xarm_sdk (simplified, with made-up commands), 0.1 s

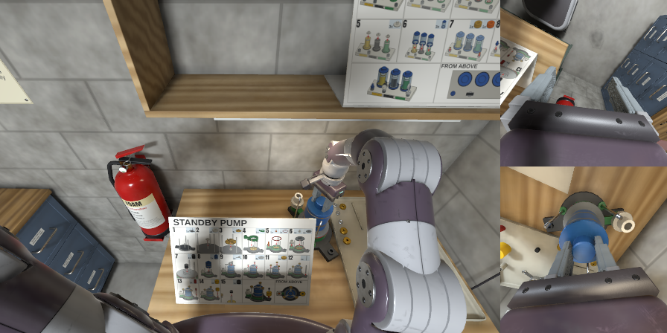R 486 -234 191, 1 1 -100, 85 53 1, 39. L 137 387 216, 0 -1 -100, -30 95 -1, 94. Base. Camera 25 1 805, 72 1 -69, 1 -100 0
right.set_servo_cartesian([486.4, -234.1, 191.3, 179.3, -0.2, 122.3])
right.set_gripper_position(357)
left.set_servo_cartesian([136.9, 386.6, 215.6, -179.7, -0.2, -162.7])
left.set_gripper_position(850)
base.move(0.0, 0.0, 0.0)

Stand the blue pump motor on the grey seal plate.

right.set_servo_cartesian([485.5, -234.1, 189.3, 179.4, -0.1, 122.3])
right.set_gripper_position(0)
left.set_servo_cartesian([136.6, 386.9, 215.5, -179.6, -0.2, -162.7])
base.move(0.1, -0.1, 0.0)
